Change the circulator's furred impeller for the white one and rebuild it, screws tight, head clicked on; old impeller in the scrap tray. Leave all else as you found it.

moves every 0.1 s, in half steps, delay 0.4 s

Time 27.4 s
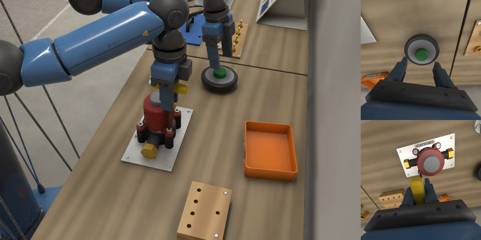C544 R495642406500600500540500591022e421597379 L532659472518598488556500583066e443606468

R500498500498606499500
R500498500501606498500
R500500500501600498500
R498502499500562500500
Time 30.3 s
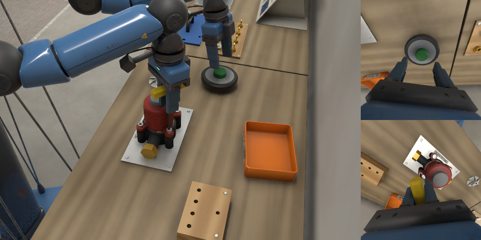C544 R495644406500600500438500578022e421598379 L532659472518598488556500583066e443606468

R500504500502390501500
R500504500502392501500
R500504500500392500500
R500504500500390500500
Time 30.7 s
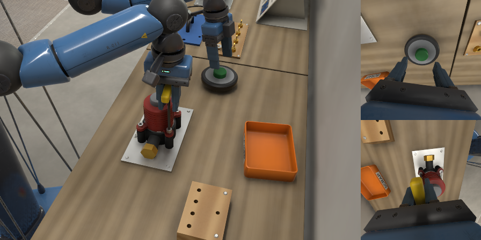C544 R495644406500600499400500508022e421598379 L532659472518598488556500583066e443606468

R500502500500390500500
R500502500500390500500
R500502500500390500500
R500500500502400501500
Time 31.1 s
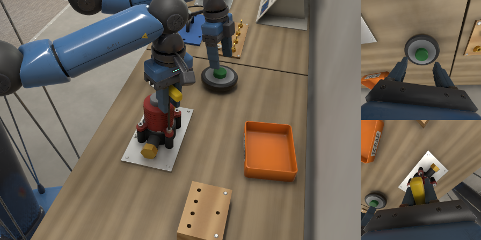C544 R495644406500600499426500433022e421598379 L532659472518598488556500583066e443606468

R500492500500440500500
R500486500500490500500
R500488500500546500500
R500494500500588500500
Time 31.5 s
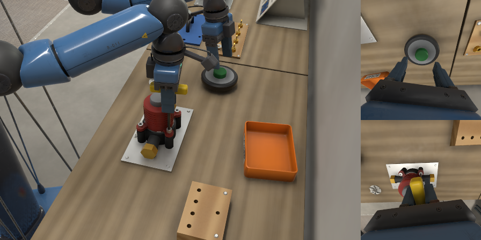C544 R495644406500600499488499401022e421598379 L532659472518598488556500583066e443606468

R500498500500604500500
R500500500500606500500
R498500499500606500500
R498500499500606500500
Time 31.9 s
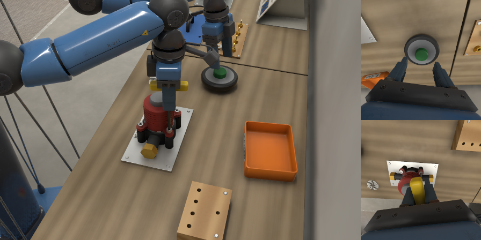C544 R495642406500600500489500401022e421597379 L532659472518598488556500583066e443606468

R500500500500606500500
R499500502498606499500
R499498502498608499500
R498498499500608500500
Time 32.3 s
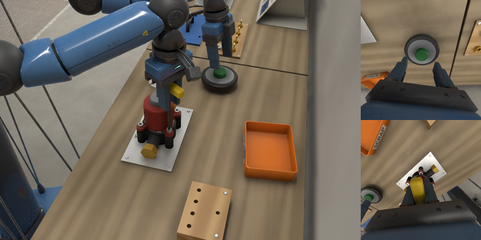C544 R495642406500600500421500439022e421597379 L532659472518598488556500583066e443606468

R498498499500606500500
R500500500500606500500
R500500500500606500500
R500500500500608500500
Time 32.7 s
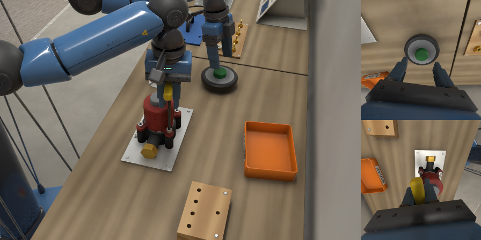C544 R495642406500600499400500506022e421597379 L532659472518598488556500583066e443606468

R499498502500608500500
R499498502500606500500
R500498500501606498500
R500500500501606498500
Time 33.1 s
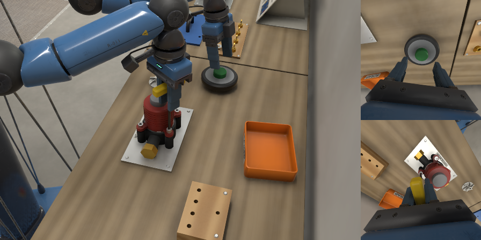C544 R495642406500600500443500582022e421597379 L532659472518598488556500583066e443606468

R500500500500606500500
R500500500500606500500
R500498500500608500500
R500498500500608500500
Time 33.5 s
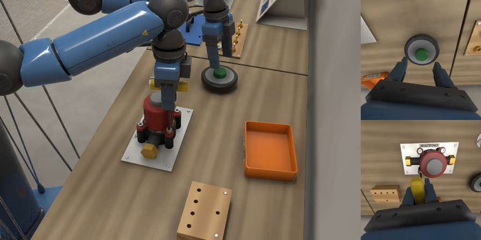C544 R495642406500600500521500598022e421597379 L532659472518598488556500583066e443606468

R500498500500606500500
R498500499500606500500
R498500499500606500500
R500500500500600500500
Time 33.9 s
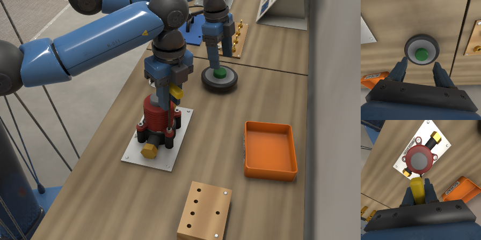C544 R495642406500600500586500552022e421597379 L532659472518598488556500583066e443606468

R500500500500562500500
R500502500498522499500
R500508500
R499514502500500500500
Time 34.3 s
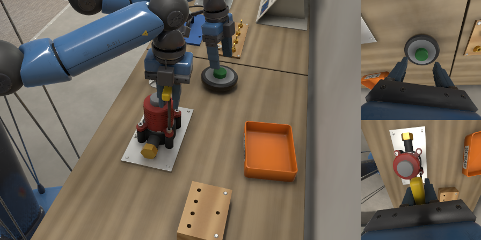C544 R495642406500600500599500484022e421597379 L532659472518598488556500583066e443606468

R500510500
hold
hold
R500504500500454500500
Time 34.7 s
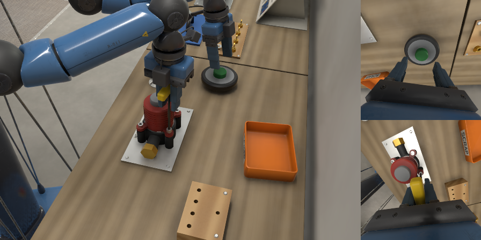C544 R495643406500600499590500457022e421597379 L532659472518598488556500583066e443606468

R500504500500408500500
R500504500500392500500
R500504500500392500500
R500504500500392500500
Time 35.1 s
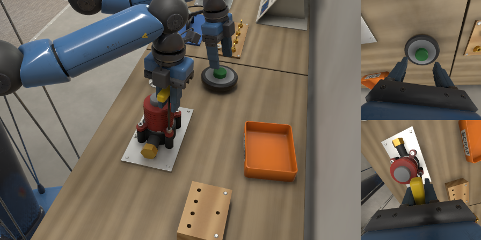C544 R495644406500600500590500457022e421598379 L532658472518598488556500583066e443606468

R500504500502390501500
R500504500502390501500
R500504500500390500500
R500504500500390500500
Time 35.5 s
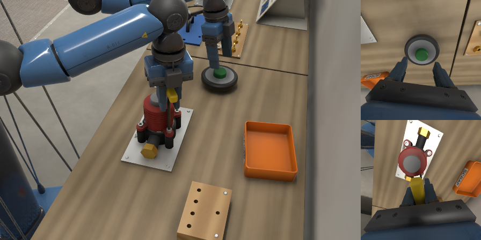C544 R495644406500600499592500538022e421598379 L532659472518598488556500583066e443606468

R500504500500392500500
R500504500500392500500
R500504500500390500500
R500504500500390500500
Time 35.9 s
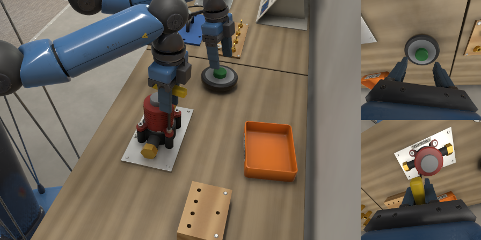C544 R495644406500600499535501594022e421598379 L532659472518598488556500583066e443606468

R500504500500390500500
R500504500502392501500
R501504498502392501500
R500504500500390500500
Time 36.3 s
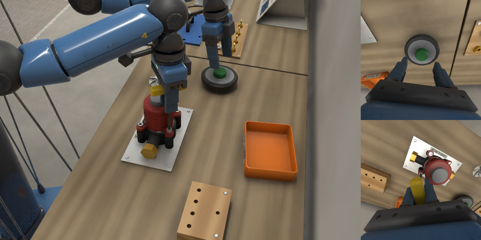C544 R495644406500600499455501589022e421598379 L532658472518598488556500583066e443606468

R500504500500390500500
R500504500500392500500
R500504500500392500500
R500504500500390500500
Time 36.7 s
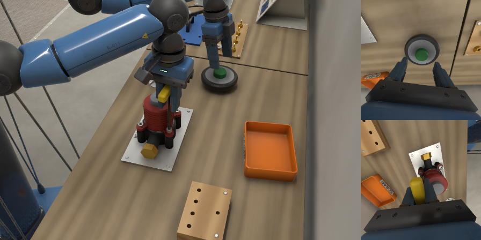C544 R495643406500600500408500538022e421598379 L532659472518598488556500583066e443606468

R500504500500390500500
R500502500502392501500
R500502500502392501500
R500502500500390500500
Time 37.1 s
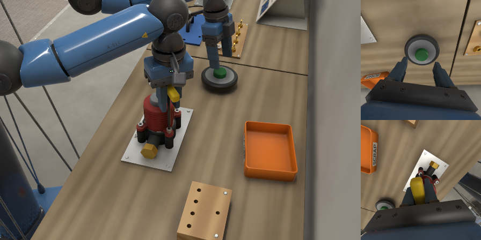C544 R495643406500600499409500459022e421598379 L532659472518598488556500583066e443606468

R500500500500398500500
R500492500500440500500
R500486500500492500500
R500488500500548500500
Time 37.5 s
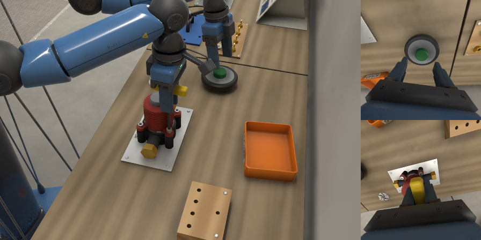C544 R495643406500600500478499402022e421598379 L532659472518598488556500583066e443606468

R500496500500588500500
R498498499500604500500
R500498500500606500500
R500500500500606500500
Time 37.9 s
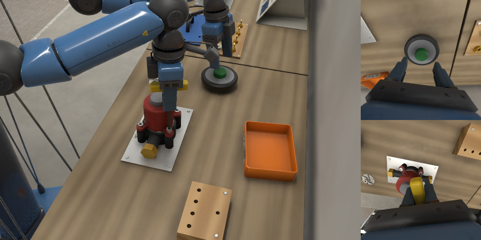C544 R495642406500600499506499400022e421598379 L532659472518598488556500583066e443606468

R500500500500606500500
R497500501498606499500
R497500501498606499500
R498498499500606500500
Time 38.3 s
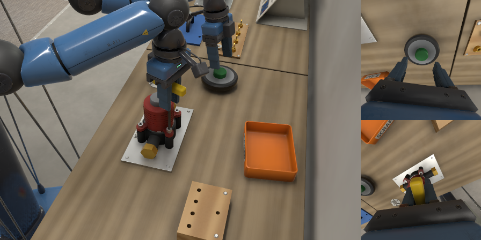C544 R495641406500600500442500418022e421597379 L532659472518598488556500583066e443606468

R500498500500606500500
R500500500500606500500
R500500500500606500500
R500498500500608500500
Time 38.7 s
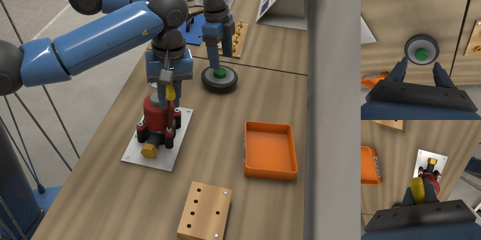C544 R495642406500600499401500485022e421597379 L532659472518598488556500583066e443606468

R499498502500608500500
R499500502500606500500
R500500500500606500500
R500498500498608499500
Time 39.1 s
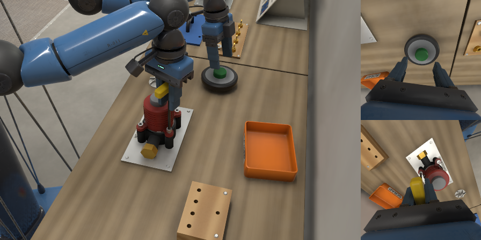C544 R495642406500600500421500562022e421597379 L532659472518598488556500583066e443606468

R500498500498606499500
R500498500501606498500
R500500500501608498500
R498500499500608500500
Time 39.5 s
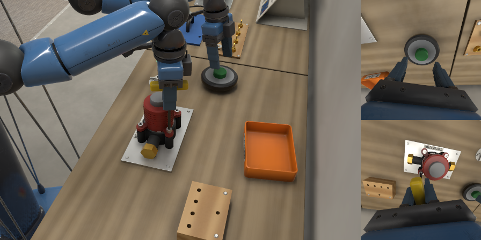C544 R495642406500600500501500600022e421597379 L532659472518598488556500583066e443606468

R498500499500606500500
R500498500500606500500
R500498500500606500500
R500498500500606500500
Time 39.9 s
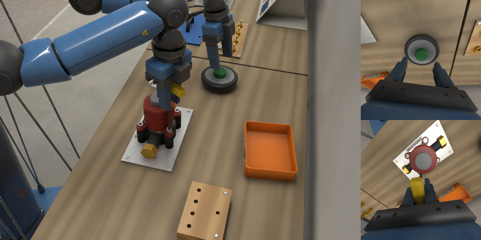C544 R495642406500600500574500568022e421597379 L532659472518598488556500583066e443606468

R500500500500600500500
R500502500500562500500
R500502500
R500508500
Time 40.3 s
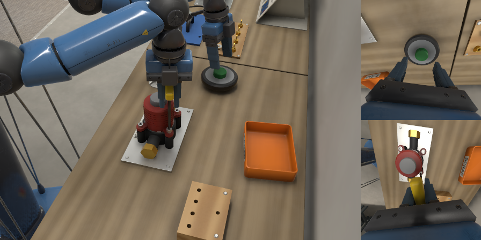C544 R495642406500600500600500493022e421597379 L532659472518598488556500583066e443606468

R498514499500500500500
R500510500
hold
hold
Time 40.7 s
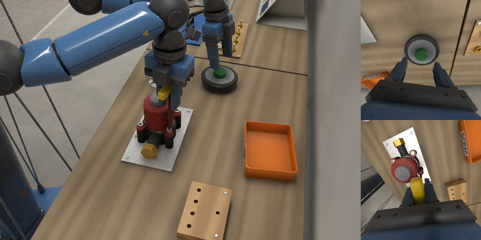C544 R495642406500600500590500457022e421597379 L532659472518598488556500583066e443606468

R500504500500454500500
R500504500500408500500
R500504500500392500500
R500504500500392500500
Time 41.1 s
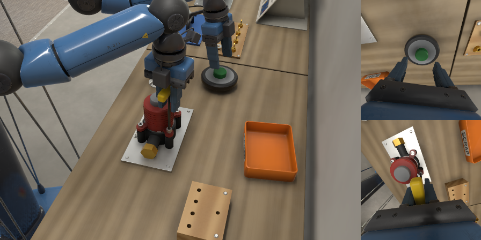C544 R495643406500600500590500457022e421597379 L532658472518598488556500583066e443606468

R500504500500390500500
R500504500500390500500
R500504500500390500500
R500504500500390500500
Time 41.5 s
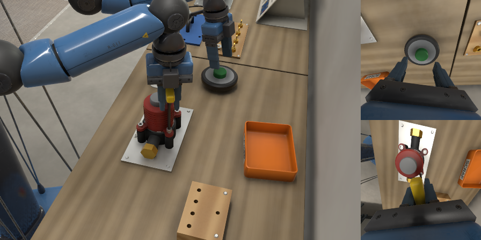C544 R495643406500600500600500510022e421597379 L532659472518598488556500583066e443606468

R500504500500390500500
R500504500500390500500
R500504500500390500500
R500504500502390501500
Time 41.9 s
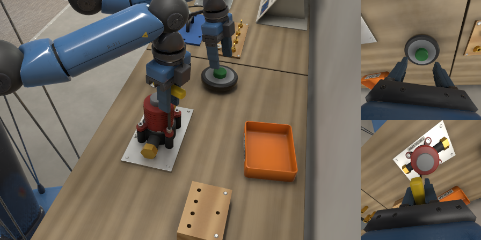C544 R495643406500600499553501585022e421597379 L532659472518598488556500583066e443606468

R500504500502390501500
R500504500500388500500
R500504500500390500500
R500504500500390500500
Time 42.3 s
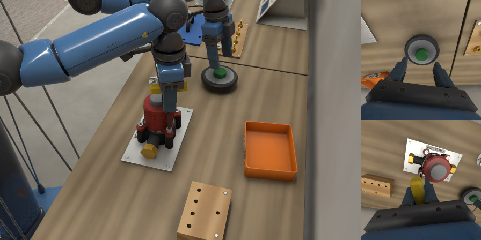C544 R495643406500600499473501596022e421598379 L532658472518598488556500583066e443606468

R500504500500390500500
R500504500500390500500
R500504500502390501500
R500504500502390501500
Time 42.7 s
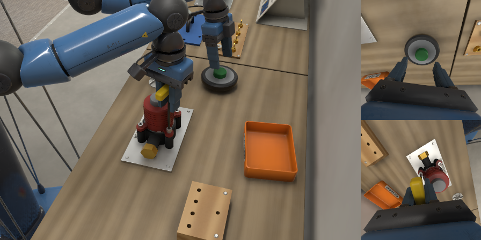C544 R495643406500600499411500546022e421598379 L532659472518598488556500583066e443606468

R500504500500390500500
R500502500500390500500
R500502500500390500500
R500500500502398501500
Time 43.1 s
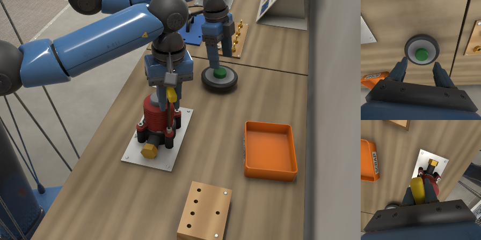C544 R495643406500600499403500476022e421598379 L532659472518598488556500583066e443606468

R500494500502440501500
R500486500500492500500
R500480500500548500500
R502482501500592500500
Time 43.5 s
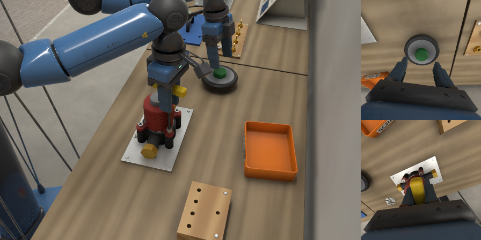C544 R495643406500600499461499408022e421598379 L532659472518598488556500583066e443606468

R507490504500610500500
R512496507498612499500
R518498513498612499500
R522498517500612500500
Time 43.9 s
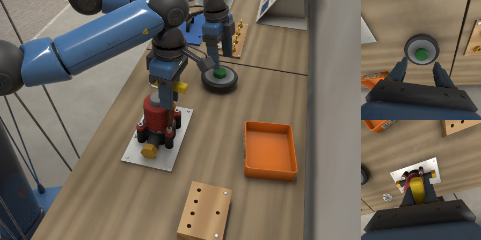C544 R495640406500600500452500412022e421597379 L532659472518598488556500583066e443606468

R521500524500612500500
R520500530501612498500
R515498534501614498500
R509498537500612500500
